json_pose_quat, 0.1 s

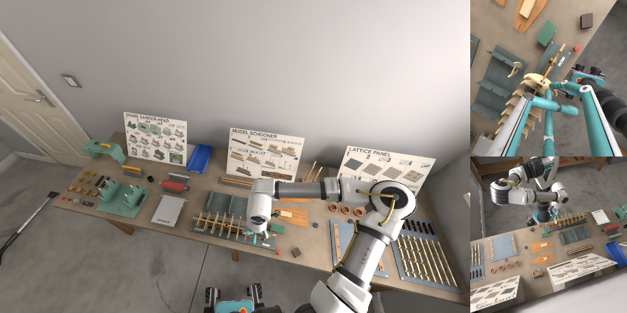R 375 -115 143, 5 -4 -100, -96 26 -6, 32, tips 0 53 154, 7 4 198, -6 3 198. Camera 110 -12 1030, 62 -3 -78, -6 -100 0
{"arm": {"position": [0.375, -0.115, 0.143], "rotation": [0.006, -0.606, 0.795, -0.030], "gripper": 0.032, "thumb": [0.000, 0.053, 0.154], "index": [0.007, 0.004, 0.198], "middle": [-0.006, 0.003, 0.198]}}

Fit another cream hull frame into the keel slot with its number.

{"arm": {"position": [0.375, -0.115, 0.125], "rotation": [0.007, -0.606, 0.795, -0.032], "gripper": 0.028, "index": [-0.002, 0.003, 0.195], "middle": [0.004, 0.002, 0.195]}}
